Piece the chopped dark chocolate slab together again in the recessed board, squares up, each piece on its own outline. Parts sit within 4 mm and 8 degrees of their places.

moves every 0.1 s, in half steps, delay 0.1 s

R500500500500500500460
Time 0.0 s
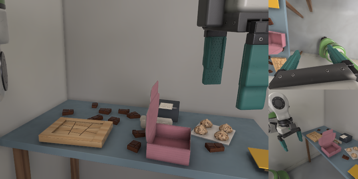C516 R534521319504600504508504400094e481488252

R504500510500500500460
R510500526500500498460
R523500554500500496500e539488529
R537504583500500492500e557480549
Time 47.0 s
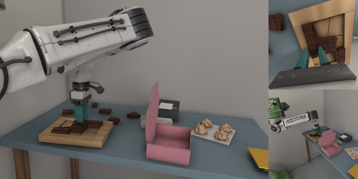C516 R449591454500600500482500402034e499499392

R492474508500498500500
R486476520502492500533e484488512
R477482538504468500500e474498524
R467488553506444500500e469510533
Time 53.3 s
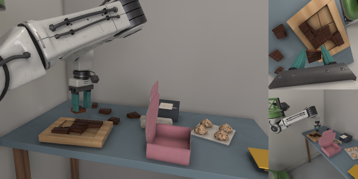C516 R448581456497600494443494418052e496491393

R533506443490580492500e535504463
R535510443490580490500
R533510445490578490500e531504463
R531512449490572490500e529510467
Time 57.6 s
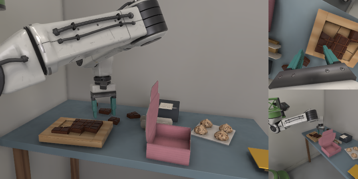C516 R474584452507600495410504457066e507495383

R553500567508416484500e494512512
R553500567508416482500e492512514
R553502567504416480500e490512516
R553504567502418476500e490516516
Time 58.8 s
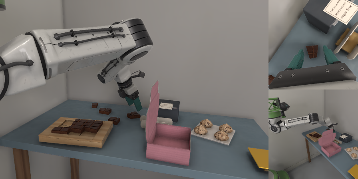C516 R506588493536588531559505419066e499506394

R508504512500486492500
R504502504500494496500
hold
R500498500
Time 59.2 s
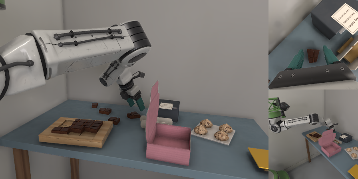C516 R508589495537587533566500425066e498508396

hold
hold
R500500500
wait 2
R502510504500498500500
R506520506
R508526508
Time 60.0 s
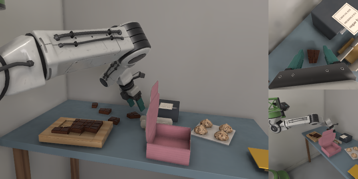C516 R508591495537587534567501425066e498508396

R506524506500500498500
R504518506
R504512504
R502508502
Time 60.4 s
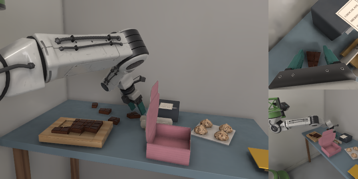C516 R509595497538586533567500425066e497513398

R500504500500498500480
R500500500
hold
hold
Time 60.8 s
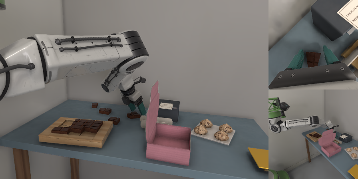C516 R510596497537586534567500426066e497514398

hold
hold
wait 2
R500496500500502500493
R498482498500502502504
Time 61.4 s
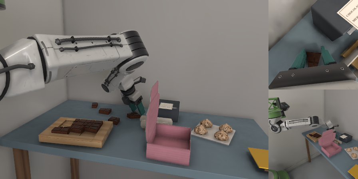C516 R510596497537586534567500426052e497514398

R492464496502508506500
R480450486508528518500e510464486
R464450479513552532500e510462484
R451456471515566540500e514468480
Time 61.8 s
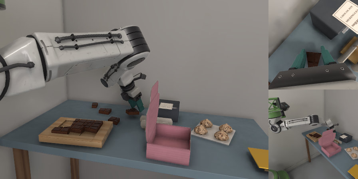C516 R508591496536587533563503423051e498509396

R443470465515570544500e518476478
R441478461513572542500e518482478
R439482461509572542500e516490482
R437486461505574540500e512492486
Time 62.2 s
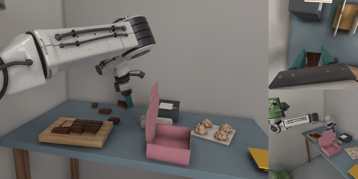C516 R497583489523593528510526404052e501504392

R437490461503574540500e512494486
R435492461501576538500e510494488
R435494461499576536500e510494486
R435494461497576534500e508494490
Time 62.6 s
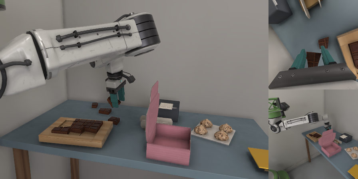C516 R484581480509597521453523415052e504502388

R437498461493578534500e510500488
R435498461491578534500e508498490
R435498461487576532500e506498492
R437498459485576530500e506498492
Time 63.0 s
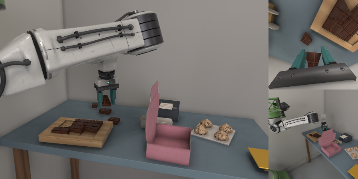C516 R470580472496599516411503454052e506501386

R437500459483578530500e504494494
R435500461478578528500
R435500461476576526500
R435504461474574526500e502496496
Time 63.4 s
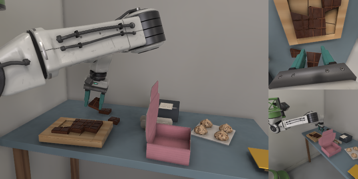C516 R457580464482598509402481508052e507500385

R437504459470574525500
R437504459466574523500
R435504461466574523500
R435506461464574521500e496492502
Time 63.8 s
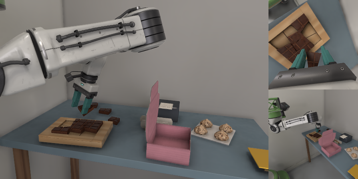C516 R445581456470595503421473555052e507499385

R439508461460572519500e492490506
R445508465462564517500e492494508
R453510471466554515500e494496506
R466508479476538510500e496498504
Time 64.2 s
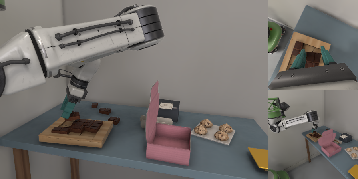C516 R431583447456590497469488594052e506498386

R480506486484524506500
R492502494492512502500
R496500498
hold
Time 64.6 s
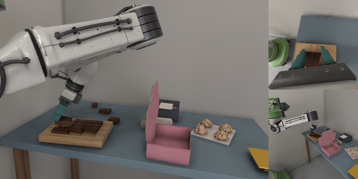C516 R426584444450587495489499599052e505498386

hold
hold
R500500500500498500500
R500504500500496500500
R500508500
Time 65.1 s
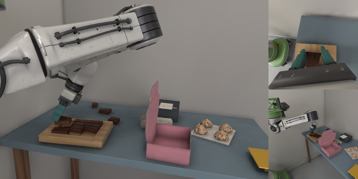C516 R426584444451587495489500599052e505498386

R500510500500498500500
R500510498
R504508496
R506508496
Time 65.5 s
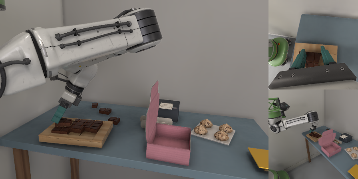C516 R426587444451587494487500599052e505500387

R506508496
R502508496
R502508498
R500508500
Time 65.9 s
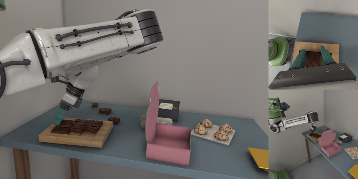C516 R427588443451587494487500599052e505501387

hold
R498502500
hold
hold
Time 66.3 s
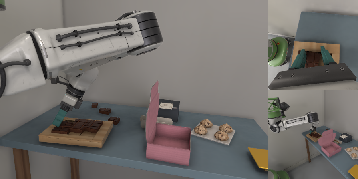C516 R427590443451587494488500599052e505501387

R500498500500500500510
R500498500500500500506
hold
hold
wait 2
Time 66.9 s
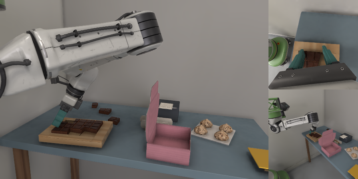C516 R427589443451587494488500599061e505501387

hold
R500492500
R500482500
R502476508
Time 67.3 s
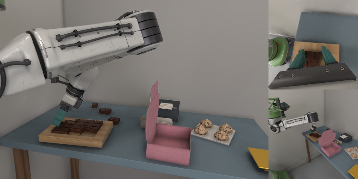C516 R427588443451587494488500599058e505501387

R506476524502498500487
R515482558518486494500e486498516
R524488594540470485500e478496524
R530494618554458477500e471496533
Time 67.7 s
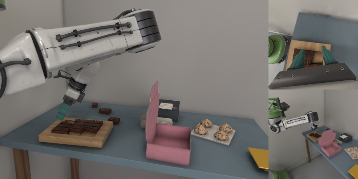C516 R429584452453588498481492598058e504500388

R534498627560452471500e467498535
R536500631561450465500
R536500631559448461500
R536504631557448455500e459514541
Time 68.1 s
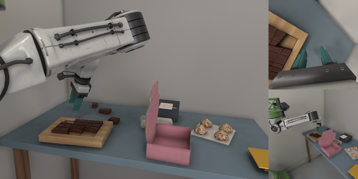C516 R435584478469592523445463574045e498501395

R536506631553450451500e453514543
R536506631551450449500e451522543
R536508631549452445500e447530543
R534512621543456445500e443540545
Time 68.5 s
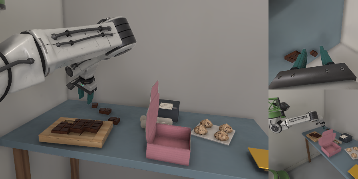C516 R442585502484588545415465539045e488504403

R530514610537460447500e445550541
R523512584527470458500
R513510552518482472500
R506506526512492484500
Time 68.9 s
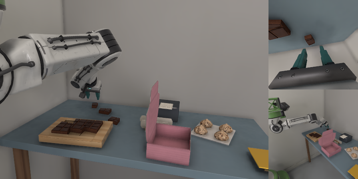C516 R447588526499576565400495504045e477513411

R504504512506496492500e504528500
R502502504
hold
R500500500
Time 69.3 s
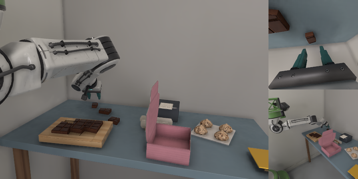C516 R448589528501573568400500502045e476518412

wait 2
R500500500
R498510504
R498520508
R498526512
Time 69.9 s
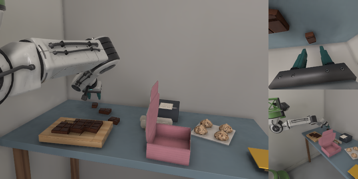C516 R448589529501573568400500502045e475519412

R498522512502500498500
R500520508
R500514506
R500508504
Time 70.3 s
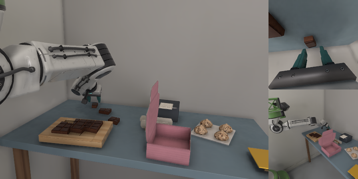C516 R448595531501573568400500502045e472524413

R500502504500502500481
hold
hold
hold
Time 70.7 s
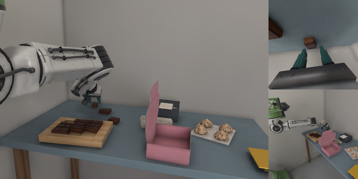C516 R448596532502573568400500502044e471525414

hold
hold
R500496498
R498484496500498500494
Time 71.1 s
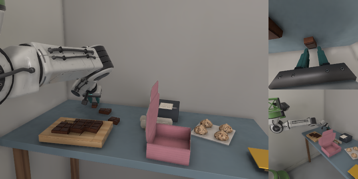C516 R448596532502573568400500503030e471525414

R498466490498496500500
R497446464494484498500
R495436432488472496500e559406467
R492444402486462496500e569394453
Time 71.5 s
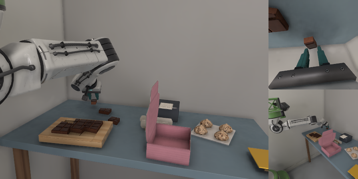C516 R448588527498575567400502495030e475519412

R488462384484456496500e567404445
R490480374486452496500e571432437
R488486372488452498500e573456431
R488490370490452500500e567462429
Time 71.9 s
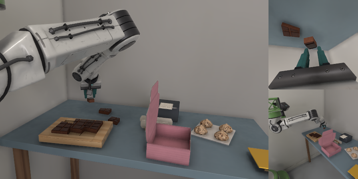C516 R446580503481581556407503464030e490500401

R488492370492450502500e555458431
R488498370496450504500e553468429
R488500370498450506500e553482427
R488502370500452506500e557502423
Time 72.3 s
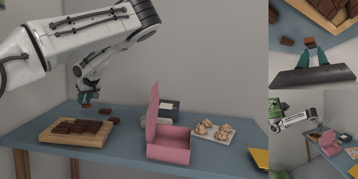C516 R444579476463582543424500435030e503493386

R488504370502452508500e559524421
R488510370504452510500e563544413
R488510372506452512500e558558411
R488512386508458512500e551564415
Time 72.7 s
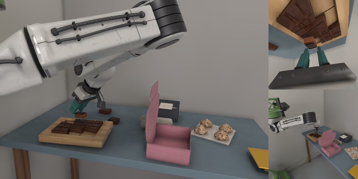C516 R443580453448580531447498415030e515496370

R490512404508464512500e537560429
R493512434506474508500e523550452
R495510460502484506500
R498506480
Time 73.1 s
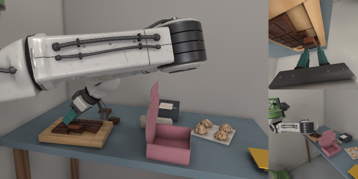C516 R441583432436574520471500404030e524507355

hold
hold
hold
R500500500
R502504502502504500500
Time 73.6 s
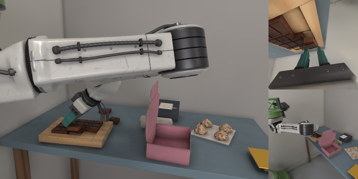C516 R441584431434573519472500404030e524510353

R502506502502506500500
hold
hold
hold
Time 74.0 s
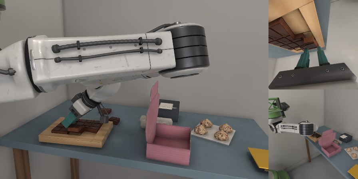C516 R441585431435573521470501405030e524509353

R500502500
R500506498
R500510498500500498500
R498508500
R496508504
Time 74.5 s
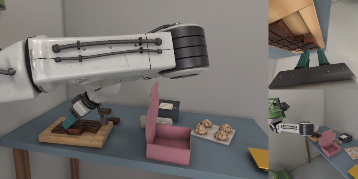C516 R441586431436573521470501405030e524510353

R496508506
R498508506
R498508504
R498508502
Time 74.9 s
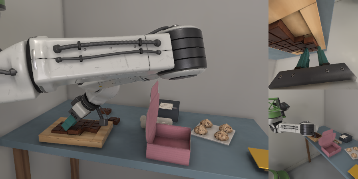C516 R440588432436574521470501405030e524510355

R500506500
R500502498
hold
hold
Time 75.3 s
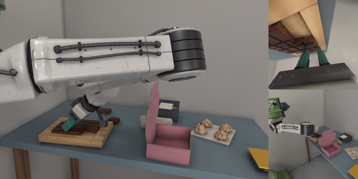C516 R440589432436573521470501405030e524511355

R502500498500500500510
R500500498500500500506
hold
hold
hold
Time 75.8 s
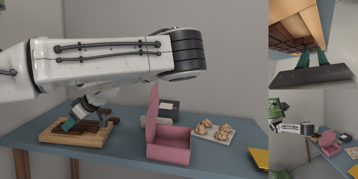C516 R440589432436573521470501405033e524511355

R500492500e498492502
R500482500e498486500
R504474506e500486496
R512474514500498500525e500492498
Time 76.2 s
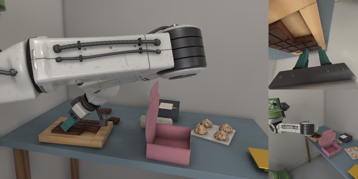C516 R440588432436574521470501405036e524510355

R527480530512490488500e496490508
R541488545528476472500e494478514
R551494555537464457500e486468528
R555498557541458451500e483464532
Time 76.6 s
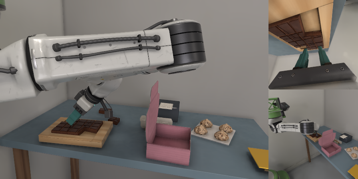C516 R445583437441577523478512403039e523507356

R553502557539456449500e481464534
R555502555537454447500
R553504557533454445500
R555504555529452445500
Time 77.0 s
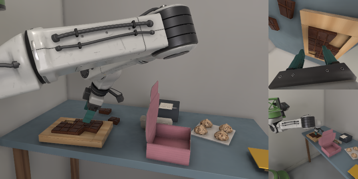C516 R456584450462587531519540410061e520500363

R553506555525452444500e477476538
R555506555523452442500e475480540
R553508557519452442500e473484542
R553510555515452442500e481508538
